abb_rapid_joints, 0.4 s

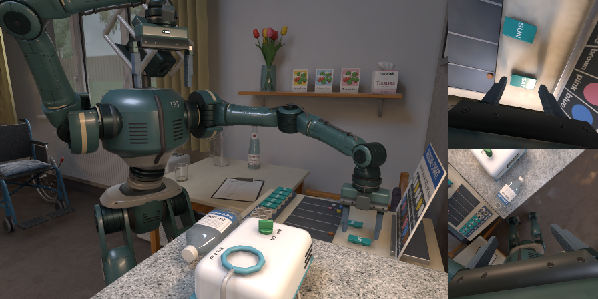R joints 152 20 -110 87 -33 99 -119, 346 -63 1284, 0 0 -100, 0 -100 0, 110. L joints 91 35 -110 45 104 -78 -55, 609 368 897, 0 0 -100, 90 44 0, 66. Torso joints 391. Base. Camera 999 -333 1287, -81 54 -23, 56 83 0
T_ROB_R: MoveAbsJ [152.2,19.5,-110.3,86.7,-33.2,99.3,-118.9], vmax, fine, tool0;
T_ROB_R: g_MoveTo 110.0;
T_ROB_L: MoveAbsJ [91.3,34.9,-109.6,45.0,104.3,-77.5,-55.4], vmax, fine, tool0;
T_ROB_L: g_MoveTo 66.0;
Set_torso [391.1];
Set_base [0.0,0.0,0.0];

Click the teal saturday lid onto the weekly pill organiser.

T_ROB_R: MoveAbsJ [152.2,19.5,-110.3,86.7,-33.2,99.4,-118.9], vmax, fine, tool0;
T_ROB_L: MoveAbsJ [90.4,34.7,-109.4,44.4,104.2,-77.0,-55.7], vmax, fine, tool0;
Set_base [0.1,0.0,0.0];
